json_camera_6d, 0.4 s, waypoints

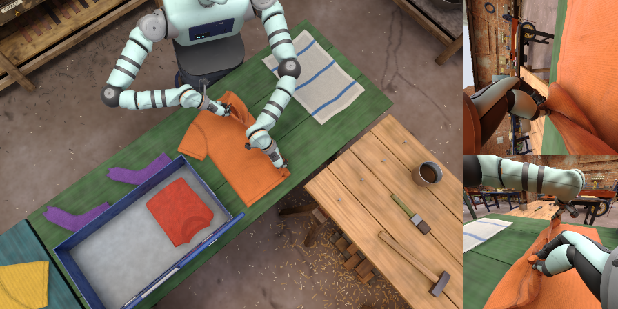R -12 -201 1509, 55 -20 81, 63 74 -24, 0, tips 10 32 104, 17 36 103, 3 42 105. L 214 30 1473, 51 7 86, -39 -87 30, 0, tips 12 -30 105, 18 -40 105, 3 -39 105. Base. Camera 1470, 2 -31 -95
{"right": {"position": [-0.012, -0.201, 1.509], "rotation": [0.553, -0.643, -0.530, 0.629, 0.739, -0.242], "gripper": 0.000, "thumb": [0.010, 0.032, 0.104], "index": [0.017, 0.036, 0.103], "middle": [0.003, 0.042, 0.105]}, "left": {"position": [0.214, 0.030, 1.473], "rotation": [-0.771, 0.482, 0.415, -0.387, -0.873, 0.295], "gripper": 0.000, "thumb": [0.012, -0.030, 0.105], "index": [0.018, -0.040, 0.105], "middle": [0.003, -0.039, 0.105]}, "base": [0.000, 0.000, 0.000]}

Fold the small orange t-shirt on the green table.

{"right": {"position": [-0.022, -0.192, 1.515], "rotation": [0.432, -0.583, -0.688, 0.622, 0.745, -0.241], "gripper": 0.000, "thumb": [0.018, 0.067, 0.083], "index": [0.014, 0.015, 0.090], "middle": [0.005, 0.028, 0.097]}, "left": {"position": [0.209, 0.032, 1.474], "rotation": [-0.657, 0.396, 0.642, -0.260, -0.918, 0.300], "gripper": 0.000, "thumb": [0.018, -0.070, 0.082], "index": [0.014, -0.015, 0.089], "middle": [0.005, -0.026, 0.097]}, "base": [0.000, 0.000, 0.000]}
